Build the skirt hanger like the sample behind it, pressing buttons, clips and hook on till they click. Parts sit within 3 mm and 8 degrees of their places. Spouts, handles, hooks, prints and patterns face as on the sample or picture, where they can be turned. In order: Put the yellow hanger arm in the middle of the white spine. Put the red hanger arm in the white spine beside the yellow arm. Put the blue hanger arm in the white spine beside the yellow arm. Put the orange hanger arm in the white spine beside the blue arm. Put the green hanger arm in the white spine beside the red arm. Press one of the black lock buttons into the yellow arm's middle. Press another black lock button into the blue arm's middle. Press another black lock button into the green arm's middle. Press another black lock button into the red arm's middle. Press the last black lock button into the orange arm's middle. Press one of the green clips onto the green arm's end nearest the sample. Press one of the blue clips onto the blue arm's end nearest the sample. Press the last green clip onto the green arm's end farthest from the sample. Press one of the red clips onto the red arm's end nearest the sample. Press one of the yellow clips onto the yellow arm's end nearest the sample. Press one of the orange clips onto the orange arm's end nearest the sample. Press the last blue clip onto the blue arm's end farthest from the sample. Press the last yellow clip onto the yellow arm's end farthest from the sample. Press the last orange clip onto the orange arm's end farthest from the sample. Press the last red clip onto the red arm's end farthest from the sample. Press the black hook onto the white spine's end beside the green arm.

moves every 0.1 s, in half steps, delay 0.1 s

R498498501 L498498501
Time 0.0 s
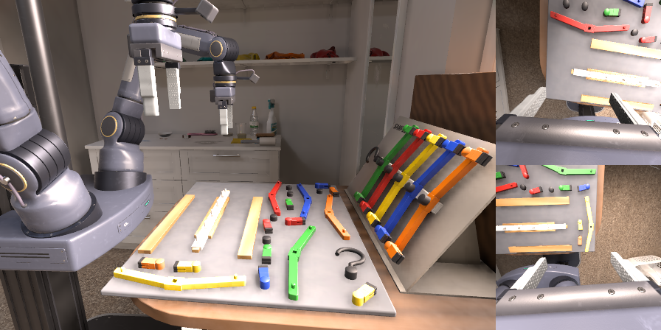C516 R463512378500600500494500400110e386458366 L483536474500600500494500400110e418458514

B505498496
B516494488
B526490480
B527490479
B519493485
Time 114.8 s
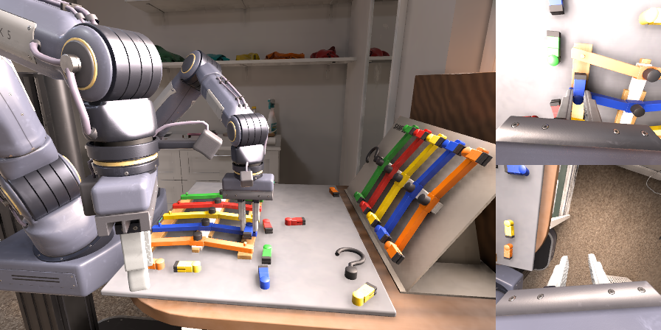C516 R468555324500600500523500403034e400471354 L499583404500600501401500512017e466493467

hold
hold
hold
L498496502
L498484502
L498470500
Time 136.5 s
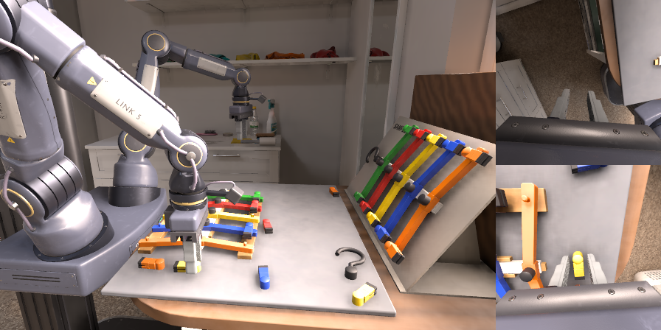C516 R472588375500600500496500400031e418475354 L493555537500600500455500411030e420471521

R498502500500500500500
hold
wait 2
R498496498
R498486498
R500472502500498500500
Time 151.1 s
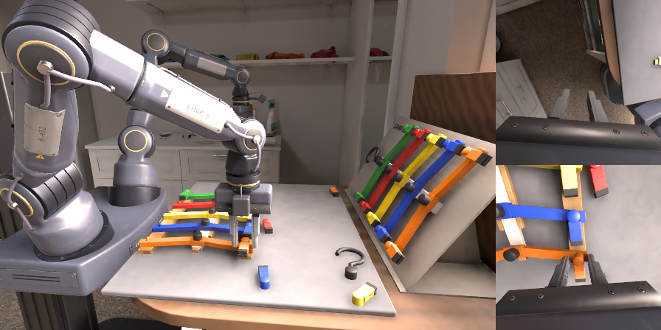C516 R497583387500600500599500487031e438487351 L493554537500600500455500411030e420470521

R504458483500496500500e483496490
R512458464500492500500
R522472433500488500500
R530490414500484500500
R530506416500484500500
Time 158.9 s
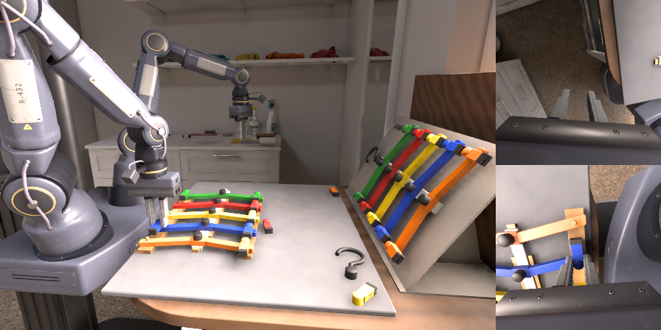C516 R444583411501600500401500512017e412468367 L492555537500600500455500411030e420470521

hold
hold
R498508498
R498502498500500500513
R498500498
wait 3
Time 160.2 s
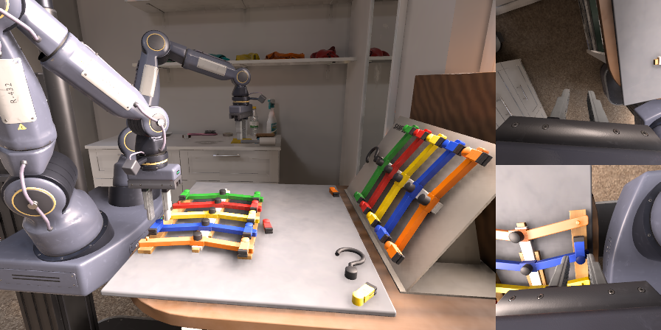C516 R446577410500600500400500509030e407468365 L493554537500600500455500411030e420471521

R572456457500450500500
R592464445500438500500
R598474440500432500500
R603482438500428500500e555514486
R603490438498428498500e562520483
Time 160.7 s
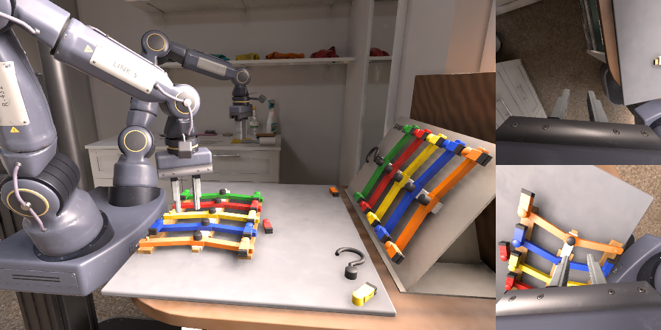C516 R468567397500600501409500458030e408469363 L493555537500600500455500411030e420471521

R603494438498428498500
R603496438500426498500
R603500438500426498500
R605502437500428498500
R604506439500428498500
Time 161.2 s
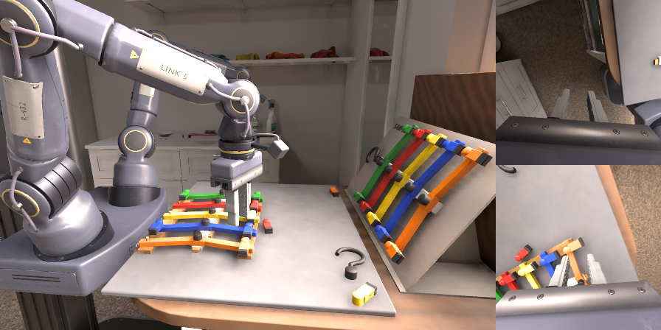C516 R497566380499600501455500410030e426476358 L493554537500600500455500411030e420470521

R604508439500428498500
R604512439498428498500
R604514439498428498500
R602518442500430498500
R602524442500430498500
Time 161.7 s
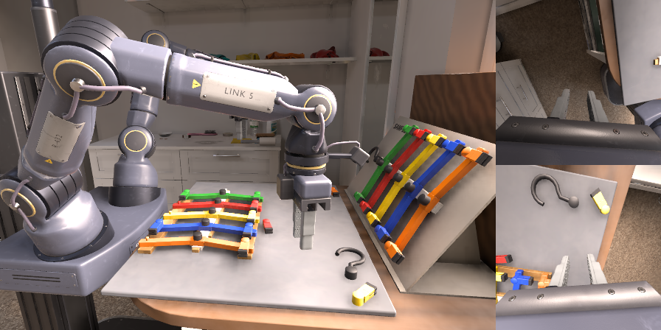C516 R525569363499600500520500402030e447493353 L493554537500600500455500411030e420470521

R587528450500438498500
R566530462500452498500
R542526477498470496500
R523524489498484498500
R510514497500494498500
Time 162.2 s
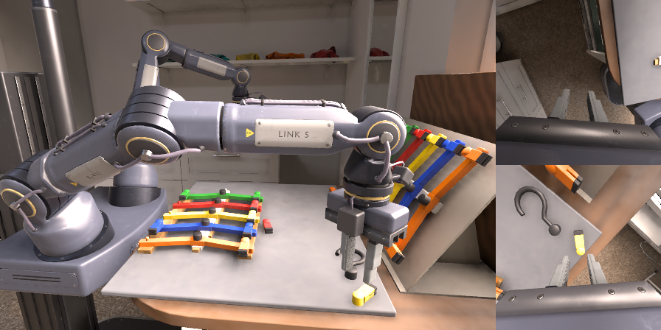C516 R543577352499600500559501419030e465515357 L493555537500600500455500411030e420470521

R502504500500498498500
R498498500
hold
hold
hold
R496514500
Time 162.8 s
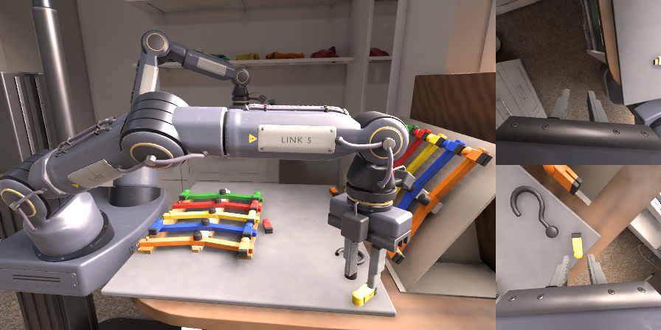C516 R545579352500600500561500421030e466517357 L493555537500600500455500411030e420470521

R496532498
R498538498
R498534500
R498526500
R498518498500500500470
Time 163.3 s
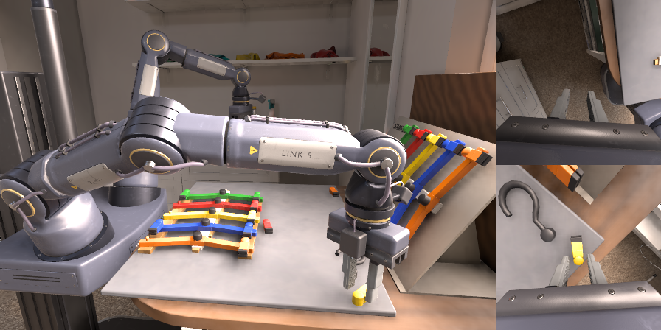C516 R544586352500600500561500421030e466519356 L493555537500600500455500411030e420470521

R498510498
hold
hold
hold
hold
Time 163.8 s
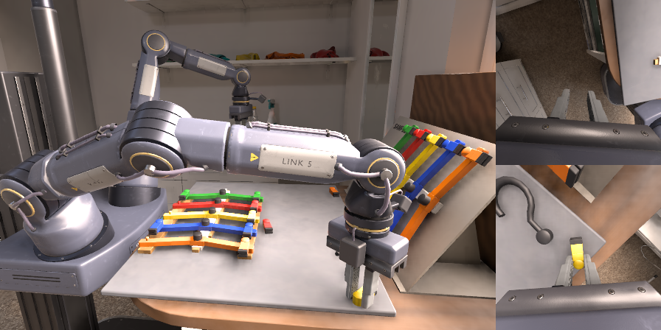C516 R544589352500600500561500421017e467520356 L493554537500600500455500411030e420470521

R498496500
R498486500
R494472503
R482466514500510500500e483474490
R463466527500524500500
R443470543500540500500
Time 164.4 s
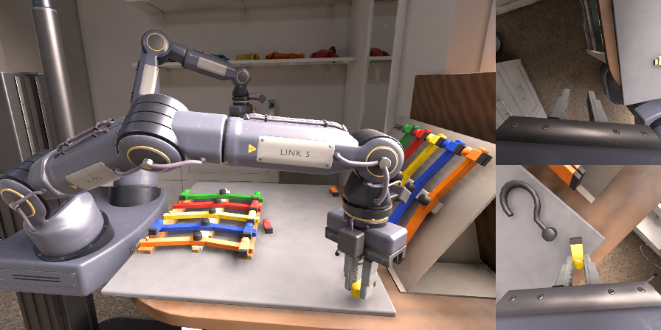C516 R543584353500600500559500419017e465517355 L493554537500600500455500411030e420470521

R424474557500550500500
R413480565500556500500
R409484567502560502500
R407488569502562502500
R411490567500562502500
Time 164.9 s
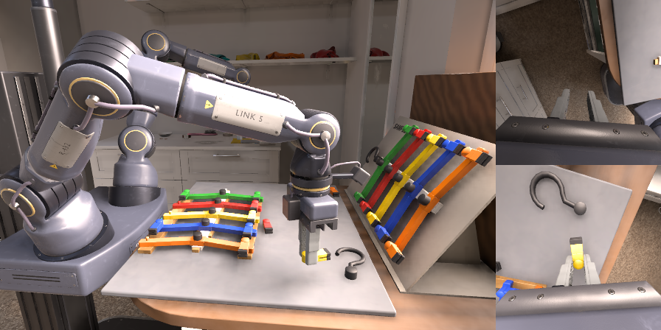C516 R523578368500600500516500401017e450495353 L492555537500600500455500411030e420470521

R409492569500562500500
R408492571500564500500
R407492569502562502500
R409494567502562502500
R409496569500562500500e456468521
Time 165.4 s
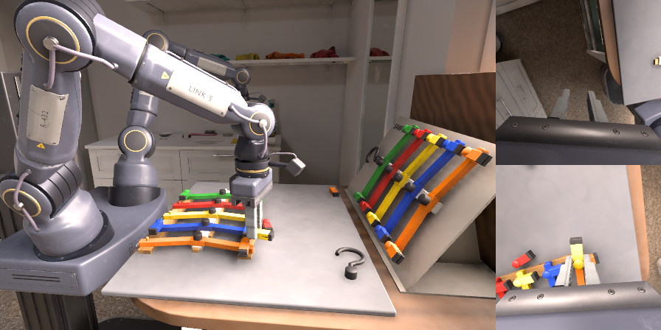C516 R499576387500600500459500409017e435480360 L492555537500600500455500411030e420470521

R411496569500562500500
R409498569500564502500
R409498567502564502500
R409500567502562500500
R409500567500562500500
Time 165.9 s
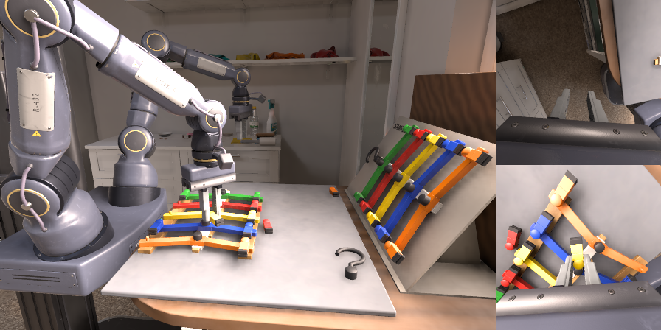C516 R475576406500600500415500447017e424472367 L493555537500600500455500411030e420470521

R411502567500562500500
R413504567500560500500
R426508555500550502500
R443508543502540502500
R461508529502528500500
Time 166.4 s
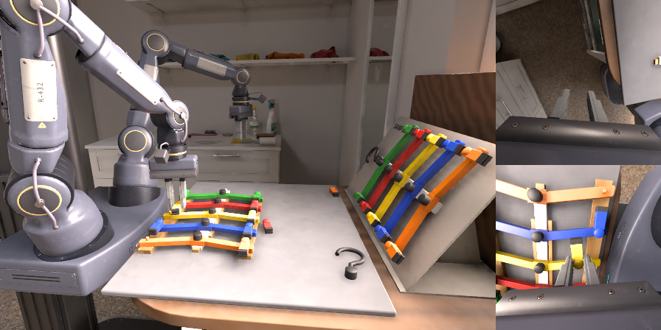C516 R452577423500600499400500498017e417468375 L492555537500600500455500411030e420470521

R476508517502516500500
R489506505500508500500
hold
R498500498500500500500
hold
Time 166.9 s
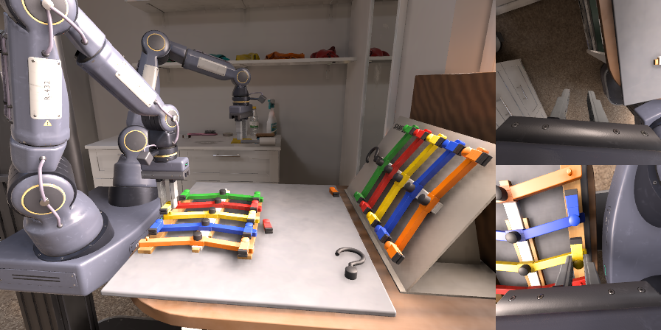C516 R446579428500600500401500513017e417467378 L493555537500600500455500411030e420471521

hold
R500502500502500500500
R500508500
R498510500502498500500
R498510500
R498508500
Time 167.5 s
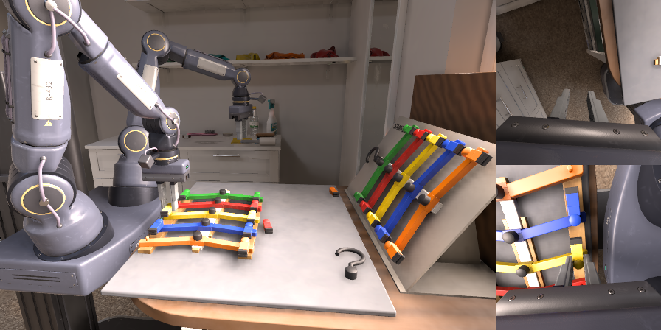C516 R447581428500600501401500512017e418468378 L493555537500600500455500411030e420471521

hold
hold
R500500496
hold
R496500496
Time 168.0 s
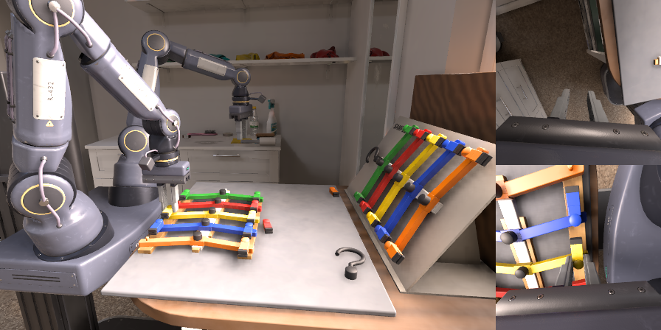C516 R447582428500600501401500512017e419468379 L493555537500600500455500411030e420470521

R494500499
R496500500
R498502502
R500506500
R500508498
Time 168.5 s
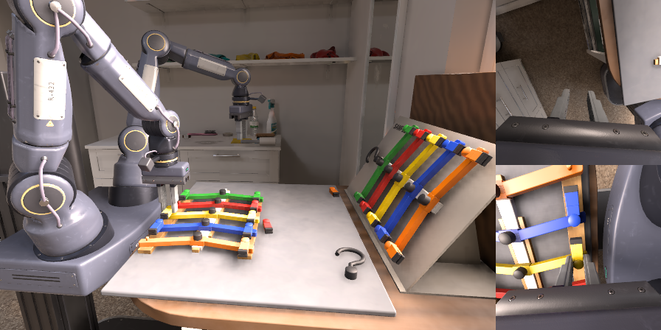C516 R446582428500600501401500512017e420468379 L493555537500600500455500411030e420471521

R498510498
R498510498
R498514498
R498516498
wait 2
R498522498500502500500
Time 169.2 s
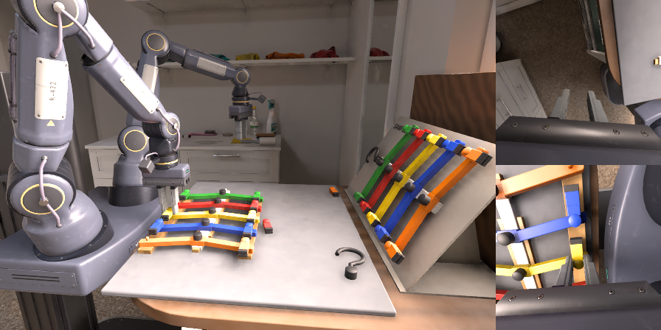C516 R447583428500600501401500512017e421468380 L492555537500600500455500411030e420470521

R498526500
R498526500
R498526500502502500500
hold
hold
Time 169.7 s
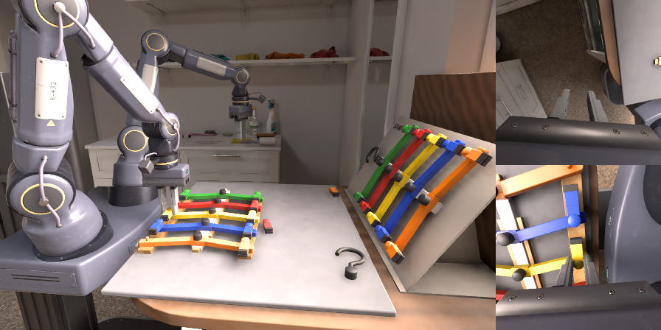C516 R446583428501600501401501512017e421468380 L492555537500600500455500411030e420470521

R498512500 L511502491500492500500
R498502500500502502514 L524504479500480500500
R498500500 L540508465500466498500
R498498498 L553512454500456496500
R498484498502500500500 L569520440500444496500
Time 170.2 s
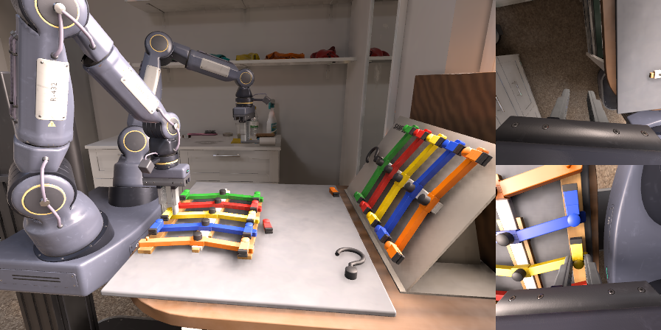C516 R446583428500600501401500513027e421468380 L497556533501600500468500405030e424472521

R497470494502498500500 L580522430498432496500
R502460480500490500500 L586524425498428496500
R505456459500478500500 L586524425498428496500
R514458428500462498500 L584524428498428496500e579532473
R517460403500450498500 L586524427497428494500
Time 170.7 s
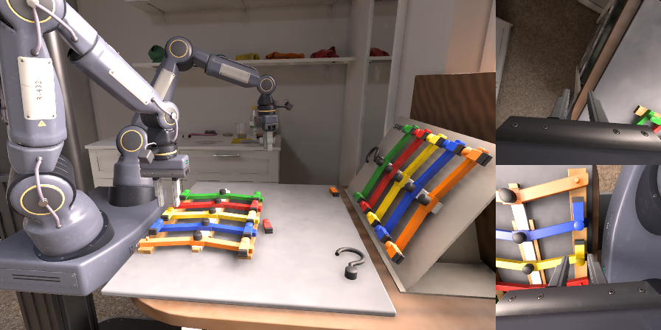C516 R447576424500600501400500505031e413467373 L519562515503600500528499404030e444477516

R519464389500444500500 L586526427495428495500
R521468385498440500500 L584526428495428495500
R522472381498436500500 L586526427496428496500
R522474379498434500500 L586526427494428497500
R522476381498436498500 L584526430493430495500
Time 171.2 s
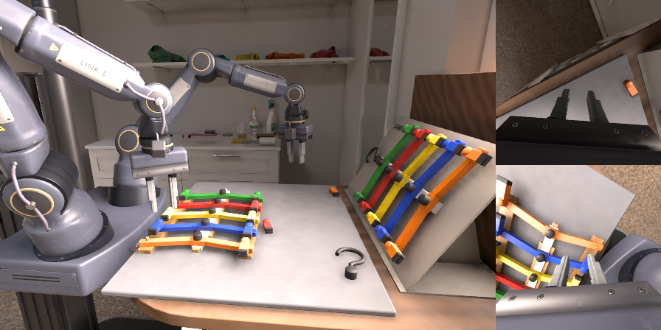C516 R452567398500600501409501459031e393468361 L541569497506600500578495438030e465489503

R522476383498436498500 L579526434495432495500
R524478378498436498500 L568524442496442496500
R524478376498436500500 L555520455496454496500
R522480379498436500500 L537514472496468496500
R524482380498434498500 L522510483498480496500
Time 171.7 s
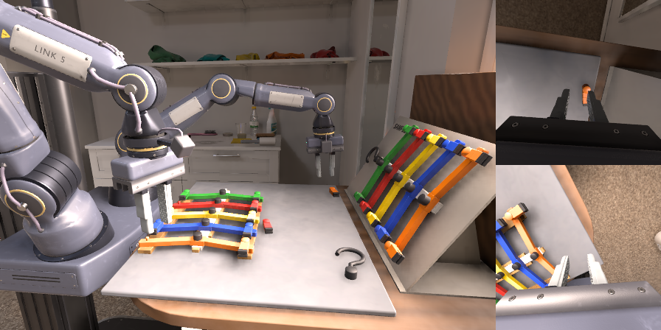C516 R459560362500600501453501412031e388469361 L563576479509600500600491496030e481508488

R524482380498434498500 L509506495
R523482385496438500500
R517486403496448500500 L498498502
R515490422498458500500
R510494446498470498500
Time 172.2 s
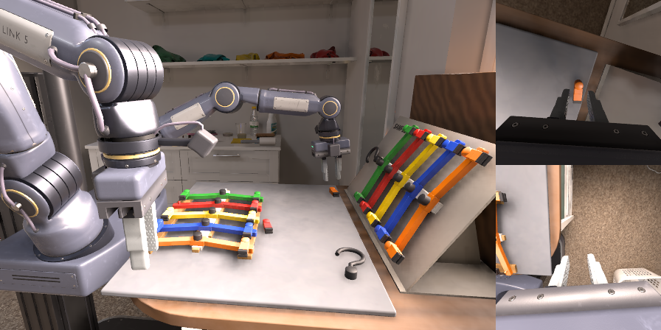C516 R465555332500600500507500400031e397469360 L567578476511599500599489505030e483512486

R506496467498482498500
R502496486500492500500
hold
hold
hold
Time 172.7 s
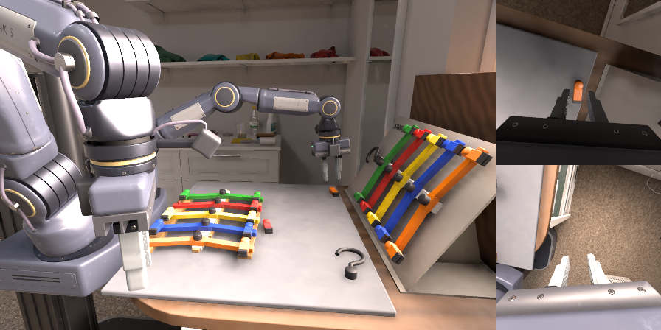C516 R467554323500600501523501403031e402470358 L567578476511599500599489505030e483512486

hold
hold
R498498504
hold
hold
hold
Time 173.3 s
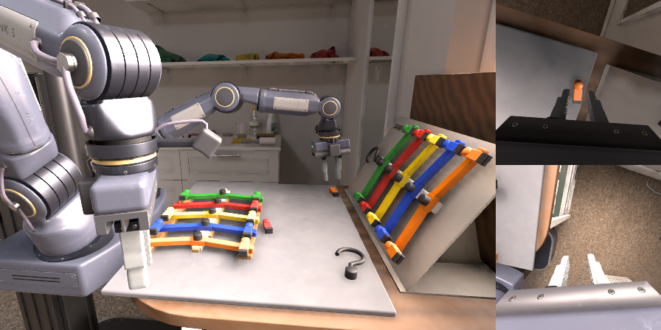C516 R467554324500600500523500403031e402470358 L567578476511599500599489505030e483512486

L498514502
L500530502
L502538502498502500500
L502536502
L500528502500500500500
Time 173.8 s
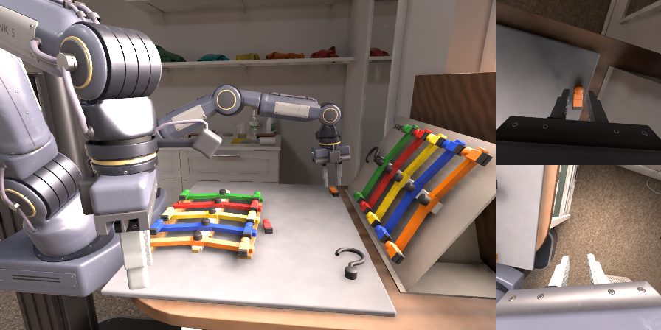C516 R467554324500600500523500403031e402470358 L567584477510599499599490505030e484514486

L500518500500500500470
L500510500
hold
hold
hold
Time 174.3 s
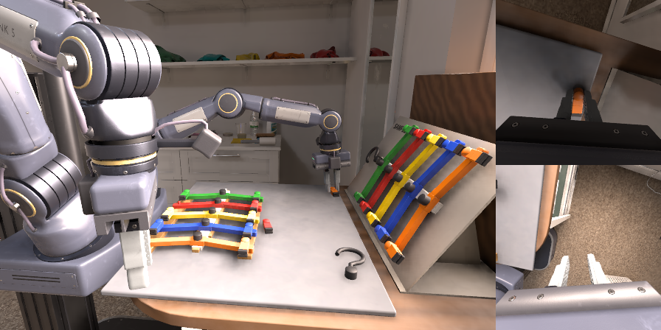C516 R467554324500600500523500403031e402470358 L568588476510599499599490504017e485516486

hold
L496496502
L496484502
L496472498
L478466486
L457466473500502500500
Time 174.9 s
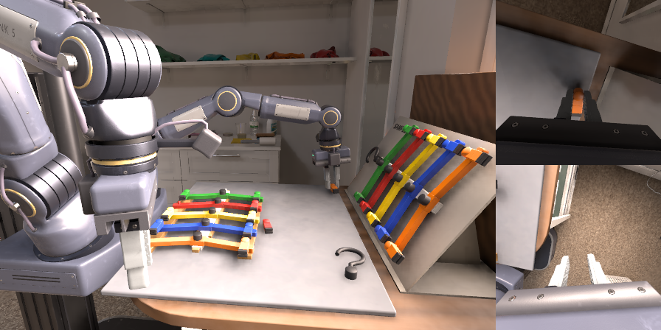C516 R467554324500600500523500403031e402470358 L567585476510599499599490505017e484515486

L431470458500504502500
L411476444
L402482439500504502500
L396484434500504502500
L394488434500504502500
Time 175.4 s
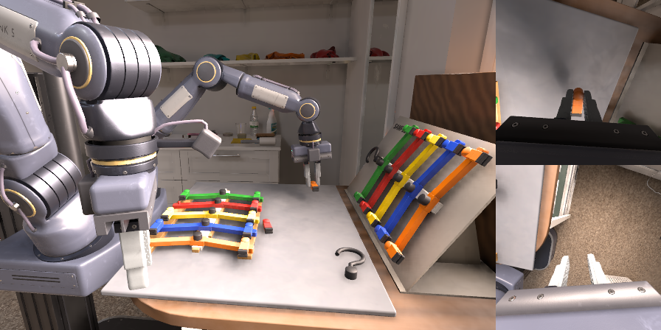C516 R467554324500600500523500403031e402470358 L546578462510600499600490501017e471494483

L394490436500504502500
L394492434500504504500
L396492436500504504500
L396494434500504502500e452468489
L398494435500504502500
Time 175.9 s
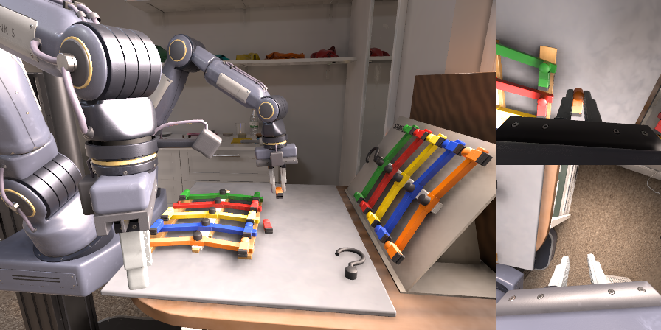C516 R467554324500600500523500403031e402470358 L517576444508600499600492498017e455480479

L396494434498504502500
L395496432498504502500
L396496434500504502500
L398498435500504502500
L394498434500504502500
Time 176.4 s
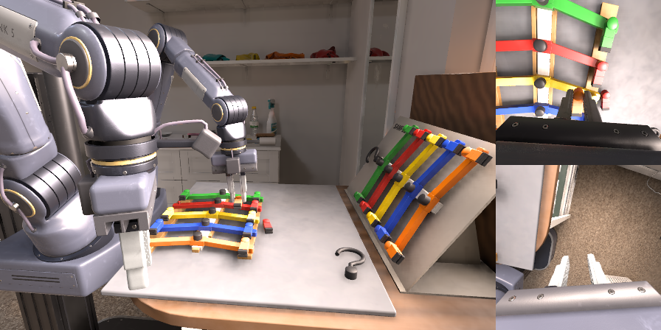C516 R467554324500600500523500403031e402470358 L489575425507600499600493494017e442473474

L396498436500504502500
L396500436498506502500
L398502435498506502500
L398504435
L400504437500504502500
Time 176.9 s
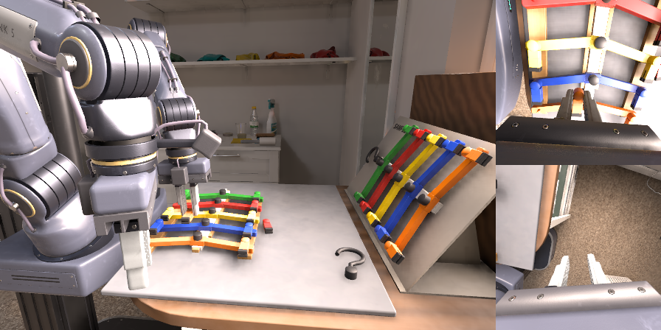C516 R467554324500600500523500403031e402470358 L461575407505600498599495489017e431471466

L415506448
L433508458498502502500
L455508473498502502500
L472508487
L485504494
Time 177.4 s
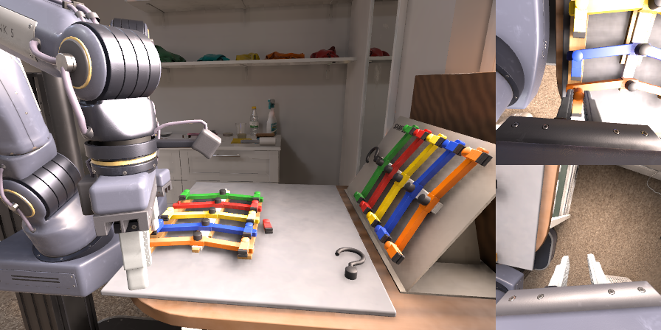C516 R467554324500600500523500403031e402470358 L443578395504600498599496487017e423472457

hold
hold
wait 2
L500500502
L500504502
L500508502500500498500
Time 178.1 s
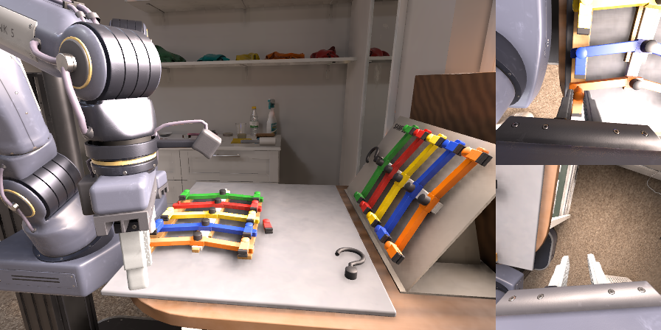C516 R467554324500600500523500403031e402470358 L442578394504600498599496487017e422472456

L498510502
L498510502
L498508502
L498502504
L498500504
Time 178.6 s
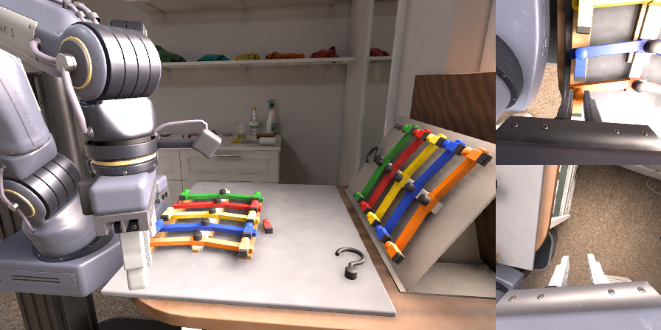C516 R467554324500600500523500403031e402470358 L442581394505600498599495487017e422473454

L500498500
L500500498
L496500498
L494500503
hold
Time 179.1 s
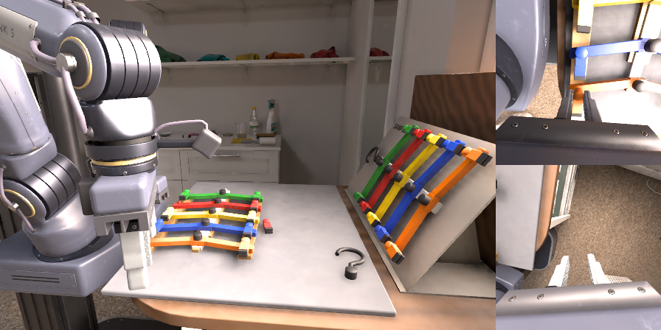C516 R467554324500600500523500403031e402470358 L442581394505600498599495487017e422473454

L498502504
L500506502
L500510502
L500510502
L498510502
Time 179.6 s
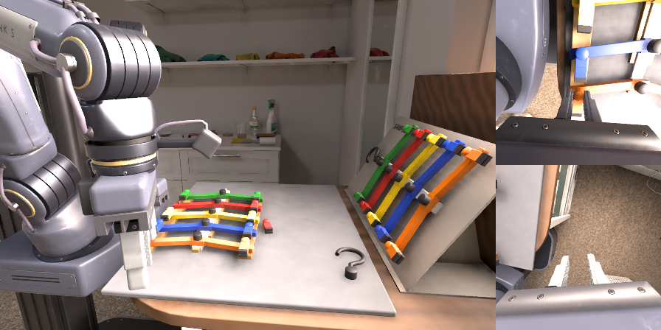C516 R467554324500600500523500403031e402470358 L442583394504600498599495487017e422474453

L498514502
L498518502
L498522502e492508483
L500524502
hold
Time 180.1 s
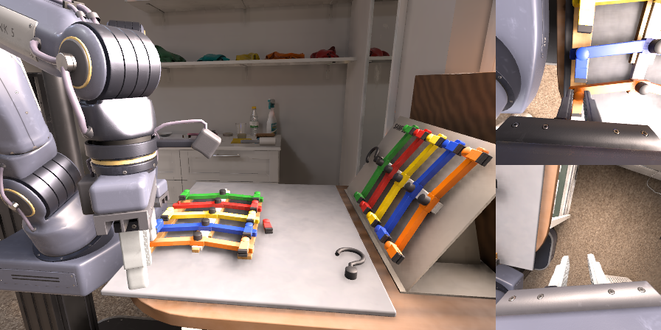C516 R467554324500600500523500403031e402470358 L442583394504600498599496487017e422474452

hold
L500512502500498498500
L500502500500498498513
L500500500
L500500500500498498500
L498500502
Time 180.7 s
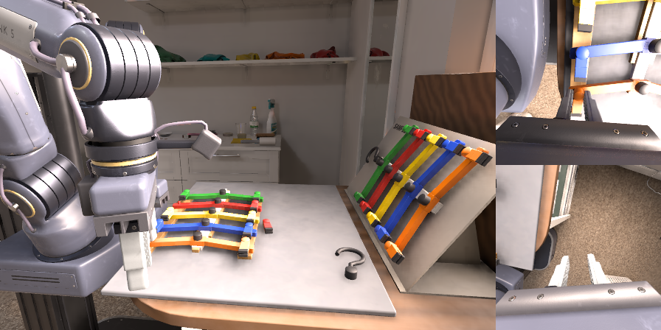C516 R467555323500600500523501403031e402470358 L442583394504600498599496488025e421474452

L498496502
L498484502
L499470506500502500500
L505462522500508500500
R500498504498500500533 L513462541500516500500
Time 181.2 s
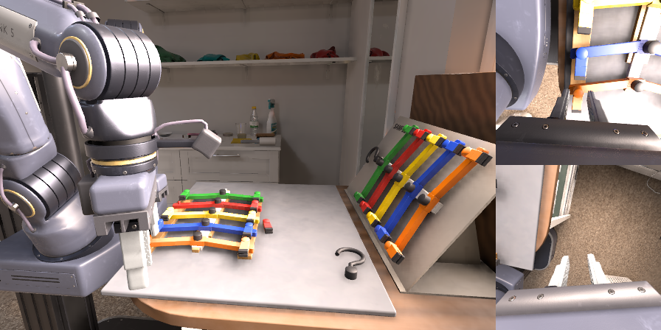C516 R467554324500600500523500403031e402470358 L442579395505600498599495487030e420473454

R504502516 L522466568502524500500
R509506529 L529468589502534500500
R520508546 L532470603502538502500
R527512561500502500500 L535474607504540500500
R534518581500504500500 L537478610504542500500
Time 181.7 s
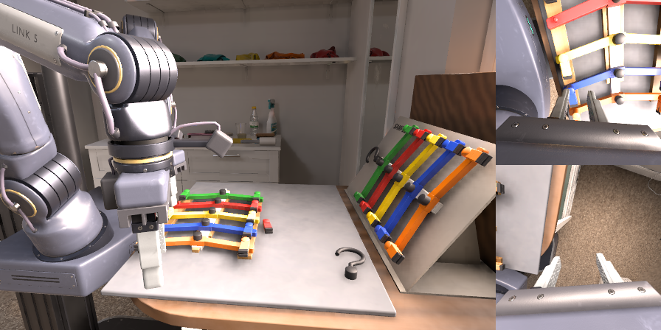C516 R471556331500600500522500403064e403470359 L450570416504600498591496460030e423467474

R539520594 L537480608502542500500
R544520600500504498500 L537480610502542502500
R544520598 L535482609504540502500
R542522600502502500500 L535484611504540500500
R542522598502504500500 L537484608502542500500
